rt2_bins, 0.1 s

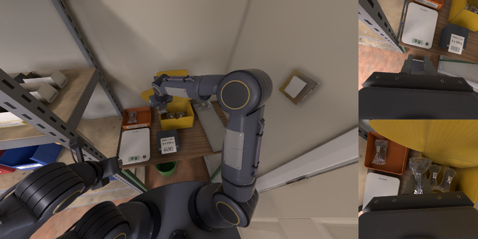R 560 -1 1036, 40 12 -91, 26 -97 -1, 17. L 241 190 1082, 48 -6 -87, 10 -99 13, 28. Base. Head -11 50. Camera 47 -13 1525, 62 -12 -77, -19 -98 0

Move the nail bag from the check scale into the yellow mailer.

0 129 112 120 128 128 116 223 128 128 128 128 128 128 191 128 128 128 128 128
